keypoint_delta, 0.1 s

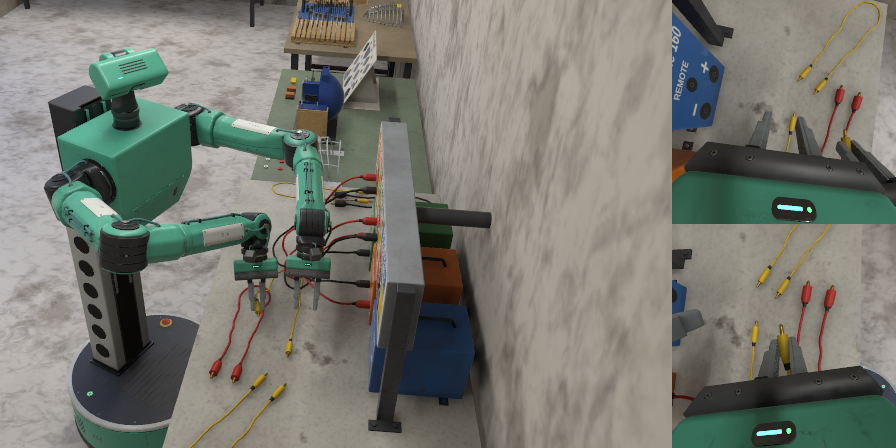R -128 1158 1255, 10 86 -50, -99 1 -17, 14. L -2 1118 1224, -1 87 -49, -100 0 3, 35. Base. Camera 1287, 4 58 82, 100 -7 0

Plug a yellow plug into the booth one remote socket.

R463482517498501503526501504 L480547500500499499500499499 B500500500
